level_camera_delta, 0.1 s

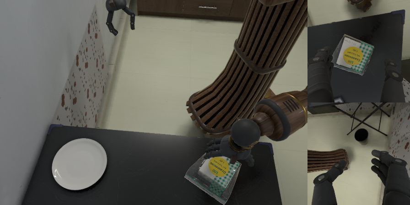R -130 790 974, 28 82 -51, -96 22 -16, 63, tips 0 -41 145, 23 40 146, 0 40 146, -23 40 146. L 269 851 376, 8 99 14, 94 -3 -33, 126, tips 0 76 145, 23 -74 147, 0 -74 147, -23 -74 147. Camera 1713, 1 82 58, 100 -1 0

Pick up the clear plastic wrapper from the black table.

R510504483499515495501t500500500i500501500m500501500r500501500 L496505501502519501500
